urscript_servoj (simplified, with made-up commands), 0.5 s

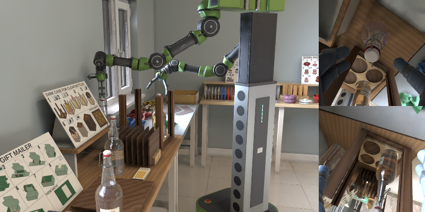R joints -43 34 66 43 -52 157, 496 346 1058, -21 46 -87, -48 -82 -32, 126, tips 0 -75 145, 12 74 146, -12 74 146. L joints 63 52 47 35 -93 101, 431 801 1081, -7 2 -100, 94 -32 -8, 65, tips 0 41 145, 12 -40 146, -12 -41 146. Torso joints 751. Base. Camera -1381 1468 1414, 84 -51 -21, -52 -85 -1
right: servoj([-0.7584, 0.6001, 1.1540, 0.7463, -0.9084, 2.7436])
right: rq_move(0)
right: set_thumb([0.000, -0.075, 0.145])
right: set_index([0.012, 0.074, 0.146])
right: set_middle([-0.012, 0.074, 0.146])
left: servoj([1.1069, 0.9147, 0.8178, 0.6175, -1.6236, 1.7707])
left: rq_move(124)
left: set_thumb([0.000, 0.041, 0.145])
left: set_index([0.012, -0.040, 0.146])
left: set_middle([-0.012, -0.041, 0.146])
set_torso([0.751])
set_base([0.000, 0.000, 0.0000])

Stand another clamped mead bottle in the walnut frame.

left: servoj([1.1046, 0.9136, 0.7290, 0.6167, -1.5553, 1.7143])
left: rq_move(160)
left: set_thumb([0.000, 0.033, 0.145])
left: set_index([0.012, -0.031, 0.146])
left: set_middle([-0.012, -0.031, 0.146])
set_base([0.000, 0.000, 0.0003])
